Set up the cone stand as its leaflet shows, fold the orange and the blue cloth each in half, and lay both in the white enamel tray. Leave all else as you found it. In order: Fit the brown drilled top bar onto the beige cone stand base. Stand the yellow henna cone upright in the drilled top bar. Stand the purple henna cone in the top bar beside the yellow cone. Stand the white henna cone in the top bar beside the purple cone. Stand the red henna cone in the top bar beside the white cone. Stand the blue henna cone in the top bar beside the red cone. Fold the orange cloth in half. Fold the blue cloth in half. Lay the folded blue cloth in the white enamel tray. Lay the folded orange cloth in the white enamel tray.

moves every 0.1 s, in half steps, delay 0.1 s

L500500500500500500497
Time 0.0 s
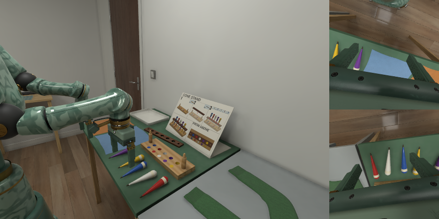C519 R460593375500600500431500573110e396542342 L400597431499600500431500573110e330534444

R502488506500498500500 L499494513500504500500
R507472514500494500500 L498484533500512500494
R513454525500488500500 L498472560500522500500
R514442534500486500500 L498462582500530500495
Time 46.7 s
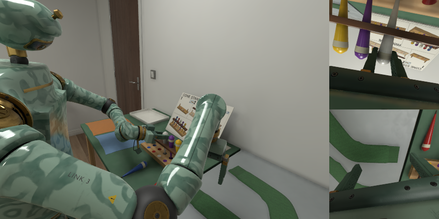C519 R528592353498600499417499555110e492566299 L503599433587529541457500590029e417573470

hold
hold
L487496495
L465494485
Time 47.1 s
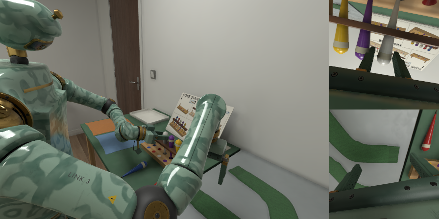C519 R528592353498600499417499555110e492566299 L503599433587529541457500590040e417573470

L449496472496498505500
L444502458491496511500e489534481
L459508451486496519500e503532469
L484516455483496529500
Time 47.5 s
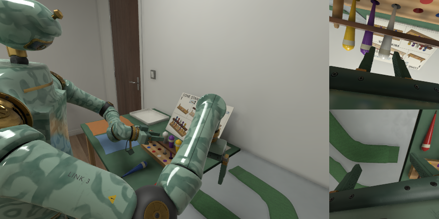C519 R528592353498600499417499555110e492566299 L494599427585534541456501590040e414578468

L503520459481494532503
L507520461479494534500
L507520461478494532500e527514455
L507520461478494532500
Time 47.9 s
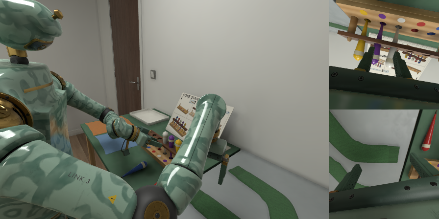C519 R528592353498600499417499555110e492566299 L493603418573557538452503588043e418584459

L507518461479496534500
L504518461479496534500
L504518461478494532503
L503518459478494532500e529498454
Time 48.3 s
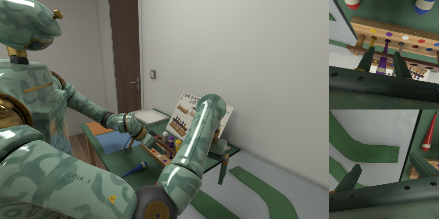C519 R528592353498600499416499555110e492566299 L494607410555578529448505585043e423586449

L505516458479496534500
L506514459479496534500
L504514461478494532500
L503514459480494531500
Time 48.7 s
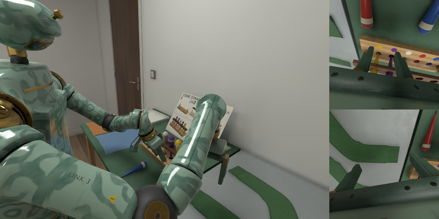C519 R528592353498600499416499555110e492566299 L495611401533593518443504582046e430585439

L503514459480496531503
L503514459478496532500
L503512459478494532500
L503512459478494532500
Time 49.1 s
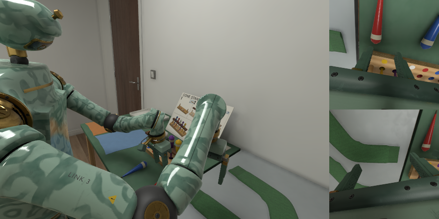C519 R528592353498600499416499555110e492566299 L496615392509600504439503579049e435581430

L504510463482496527500
L502506472488496521500
L500502483492498513500
hold
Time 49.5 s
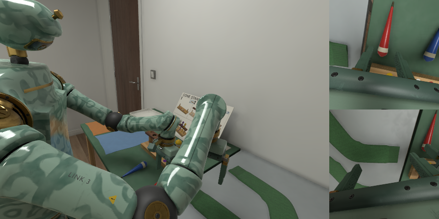C519 R528592353498600499416499555110e492566299 L497617384489599491436500577049e441576423

hold
hold
hold
L503518508500500500496
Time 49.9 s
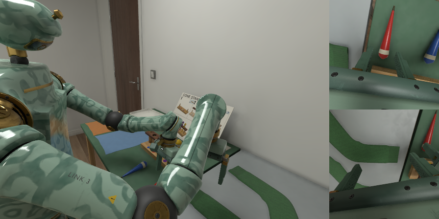C519 R528592353498600499416499555110e492566299 L497617383486598489436500577049e441575422

L506536513
L506548513
L506548508
L502544503
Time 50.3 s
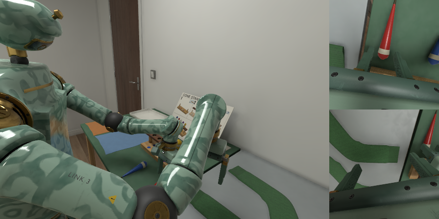C519 R528592353498600499417499555110e492566299 L498624385486598489436500577045e440576421

L500536500499500498497
L499522498
L498508501500500500497
hold
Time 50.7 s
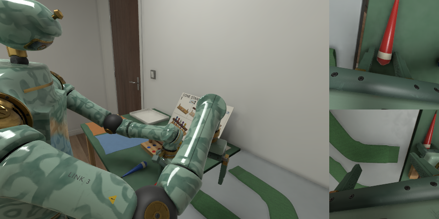C519 R528592353498600499416499555110e492566299 L498631386486598488436500577042e439578420

L499498498502500499497
hold
L500500500500500500497
hold
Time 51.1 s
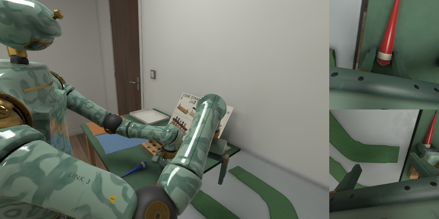C519 R528592353498600499417499555110e492566299 L498631386487599489436500577036e439578420

L500498500500500500497
hold
L499500498500500500497
hold
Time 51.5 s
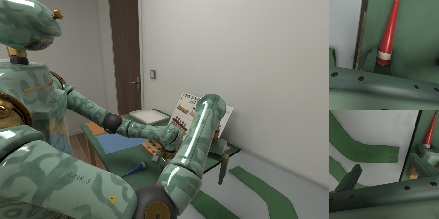C519 R528592353498600499416499555110e492566299 L499631386486598489436500577030e439578420

L497496499500500500497
L498476501499500498497
L499452506502500496497
L495434518509500489500
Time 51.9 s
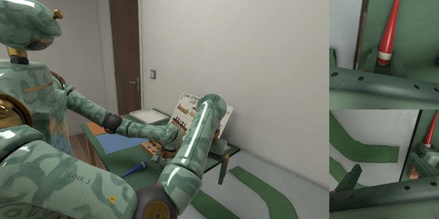C519 R528592353498600499416499555110e492566299 L498630386487598489436500577029e439578420

L489428530516500481500
L484436540521500474500
L483448543524500471500e490494567
L483454543524500471500e495480574
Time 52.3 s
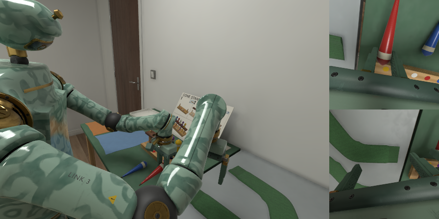C519 R528592353498600499416499555110e492566299 L497616392500600499436501577029e437579429

L485452545524502471500e499466573
L485452545524502471500e504454573
L485452545524500471500e506444569
L488456547524500471500e499460554
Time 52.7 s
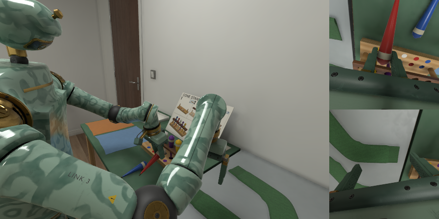C519 R528592353498600499417499555110e492566299 L494605401522596516437502577029e437573444

L491456550524500471500e491478540
L495456552524500471500e486486536
L497456553524500471500e485486535
L501458555526500470500
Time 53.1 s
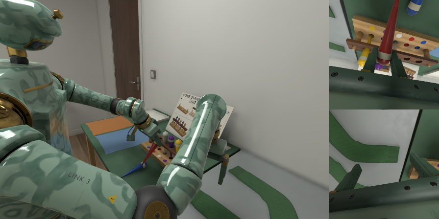C519 R528592353498600499416499555110e492566299 L492596411542585532437502578029e435567455

L504460558526500470500
L506464559524500471500
L507464560524502471500
L506464559524502471500
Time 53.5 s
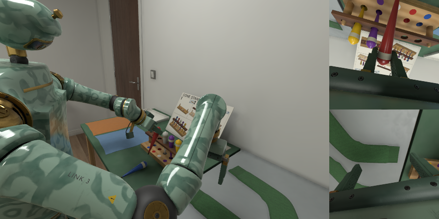C519 R528592353498600499416499555110e492566299 L493588423559567546438501578029e431565462

L506462559525500469500
L506464559525500469500
L504466555522500473500
L503470544519500478500
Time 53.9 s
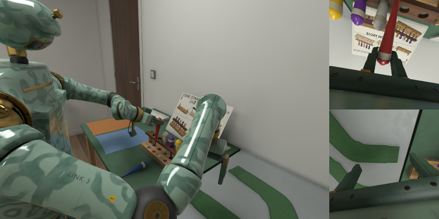C519 R528592353498600499416499555110e492566299 L494580436572543555439501579029e425562471

L502478530513500484500e489476522
L500488514e496484512
hold
L500498500500500500500
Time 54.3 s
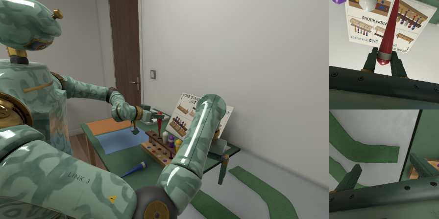C519 R528592353498600499417499555110e492566299 L495576443576528558439500579029e422558476

hold
L500502500
L499518498
L499534498
